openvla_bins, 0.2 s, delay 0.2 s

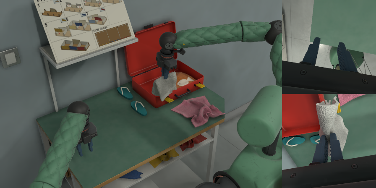R 122 -94 1774, -4 75 66, 56 56 -61, 7. L -234 240 1461, 4 81 58, 83 -35 44, 36. Camera 1978, -3 -81 -58

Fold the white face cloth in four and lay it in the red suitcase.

121 113 150 136 124 132 10 128 128 128 128 128 128 85
